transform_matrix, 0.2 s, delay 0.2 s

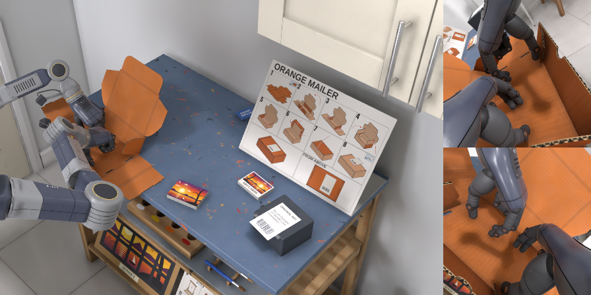R 549 -43 810, 11 1 -99, 99 12 11, 60, tips 15 10 124, 23 84 125, 6 84 126, -10 41 66, -22 39 59. L 588 49 797, 0 -1 -100, -8 100 -1, 35, tips 16 -24 124, 24 -74 125, 6 -73 125, -10 -40 65, -21 -39 59. Base. Camera -202 -1172 2039, 56 48 -68, 65 -76 0
right matrix: -0.122 0.987 0.108 0.549 0.993 0.121 0.011 -0.043 -0.002 0.109 -0.994 0.810; gripper: 0.060; thumb: 0.015 0.010 0.124; index: 0.023 0.084 0.125; middle: 0.006 0.084 0.126; ring: -0.010 0.041 0.066; little: -0.022 0.039 0.059
left matrix: -0.997 -0.083 0.003 0.588 -0.083 0.997 -0.006 0.049 -0.002 -0.006 -1.000 0.797; gripper: 0.035; thumb: 0.016 -0.024 0.124; index: 0.024 -0.074 0.125; middle: 0.006 -0.073 0.125; ring: -0.010 -0.040 0.065; little: -0.021 -0.039 0.059
base: 0.000 0.000 0.000

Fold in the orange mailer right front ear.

right matrix: -0.121 0.987 0.108 0.563 0.993 0.120 0.011 -0.060 -0.002 0.108 -0.994 0.825; gripper: 0.039; thumb: 0.015 0.021 0.124; index: 0.023 0.072 0.125; middle: 0.006 0.072 0.126; little: -0.021 0.039 0.059
left matrix: -0.997 -0.083 -0.002 0.587 -0.083 0.996 0.012 0.052 0.001 0.012 -1.000 0.787; gripper: 0.038; thumb: 0.016 -0.020 0.124; index: 0.024 -0.073 0.125
